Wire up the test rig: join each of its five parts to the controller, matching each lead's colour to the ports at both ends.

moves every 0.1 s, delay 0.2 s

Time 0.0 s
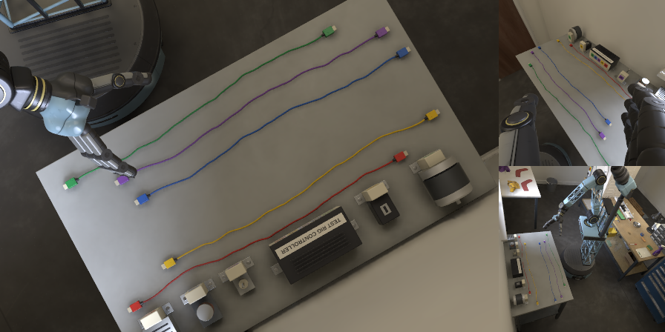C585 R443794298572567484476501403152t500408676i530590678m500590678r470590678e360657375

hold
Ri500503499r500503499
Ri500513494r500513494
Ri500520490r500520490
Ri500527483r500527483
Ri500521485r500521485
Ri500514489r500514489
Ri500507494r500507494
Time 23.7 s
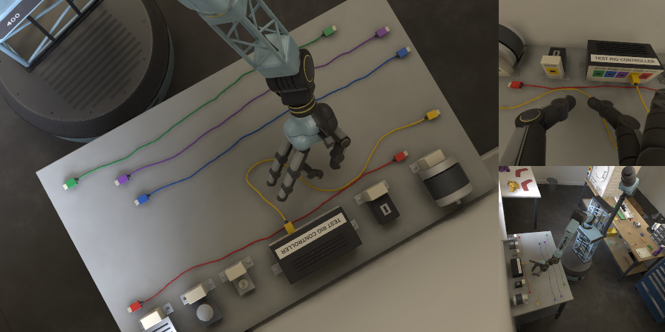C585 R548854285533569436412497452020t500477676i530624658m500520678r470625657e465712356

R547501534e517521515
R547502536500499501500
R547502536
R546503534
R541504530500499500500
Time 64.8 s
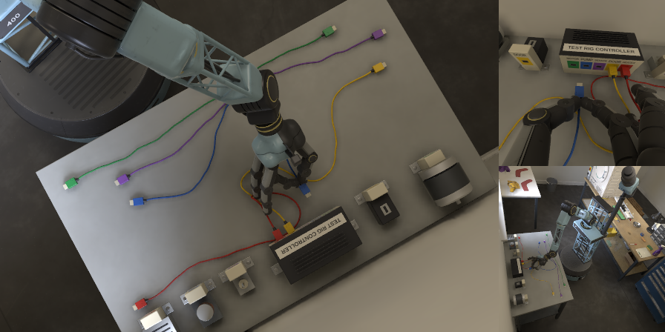C585 R527858272534572439413500451000t500487675i530595676m500506677r470595676e446708325

R503501494t500513494m500480489
R502500498i500499500r500500501
R501499499t500514494i500501499r500502500
hold
hold
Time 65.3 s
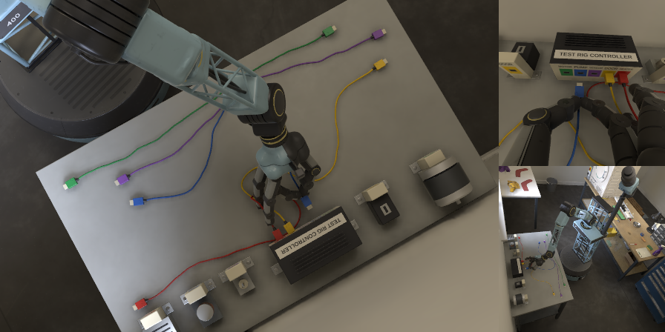C585 R528859268533572439412500453000t500487675i530591678m500506677r470593677e447709324

Ri500502499r500501499
hold
hold
R502500497500501499500
R503500494
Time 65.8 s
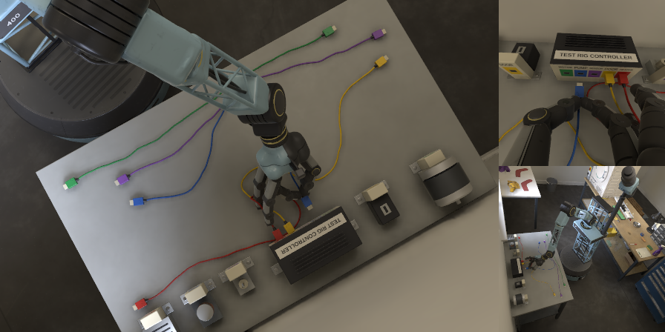C585 R528858268533572439412500453000t500487675i530594676m500506677r470594677e447709324

R504500492500501500500
R503500492
R504500493
R503501493
R503501494
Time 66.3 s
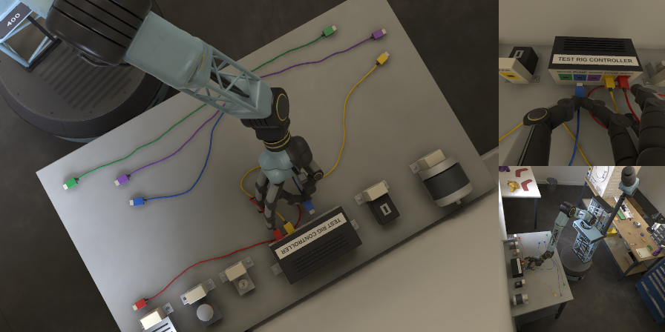C585 R530858265532572438411500454000t500487675i530594676m500506677r470594676e447711324

R502500495
R502499495
R502499496
R501500496497500498500
R501501497494500497500m500479489
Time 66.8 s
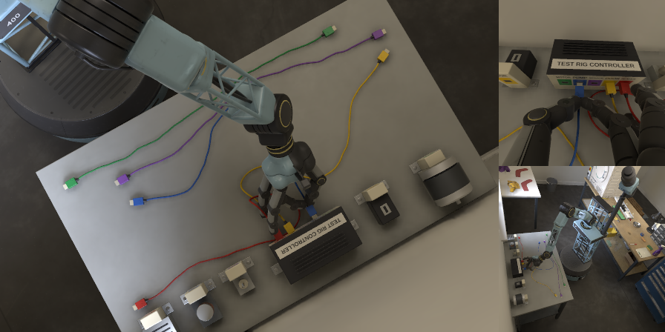C585 R531859262532572438411500454000t500487675i530594676m500506677r470594676e448712323

R501502496491500495500t500517492m500475486
R502502496490500495500t500520490m500470482
R502502495490500494500t500523488m500466479
R503502493491500495500t500526486m500463475
R505501490493501496500t500529484m500459471
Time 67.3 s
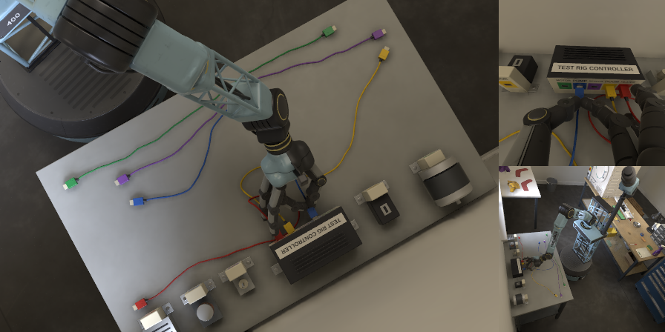C585 R532859261536564432411500454000t500487675i530594676m500506677r470594676e449715322

R506500488t500530483m500457469
R505501488
hold
R503502493
R502502497
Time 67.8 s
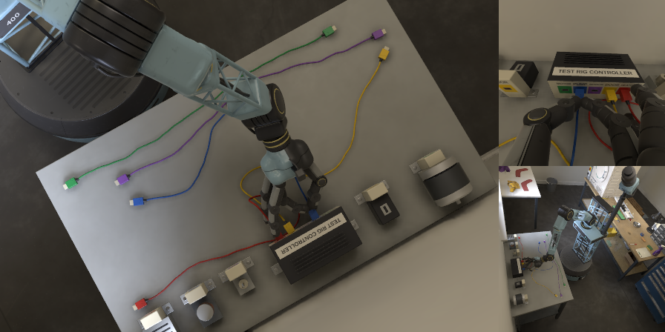C585 R533859260538556427411500454000t500488675i530594676m500507677r470594676e451718321

R500501500
R498501502500500500500
hold
hold
R498500501
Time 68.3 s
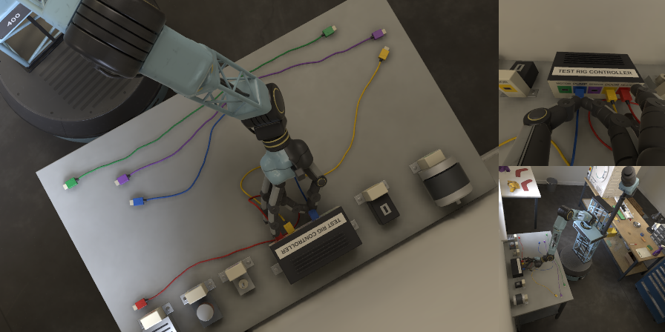C585 R532859260538556426411500454000t500488675i530594676m500506677r470594676e451718321

hold
hold
R499499500505501503500
R500497499510501506500
R499497499513500507500
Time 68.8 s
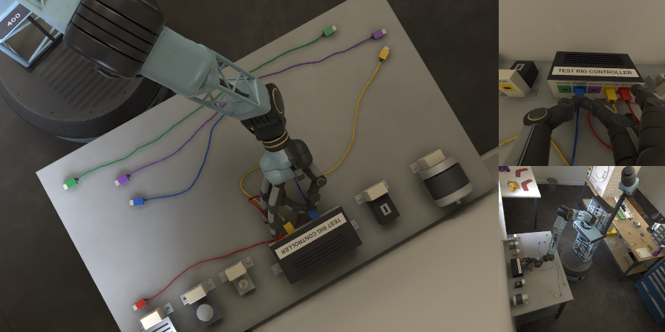C585 R532859260538556427411500454000t500488675i530594676m500506677r470594676e451718321

R499497500513500507500
R498498503509500504500
R496499506504500502500
R494500510
R494499512
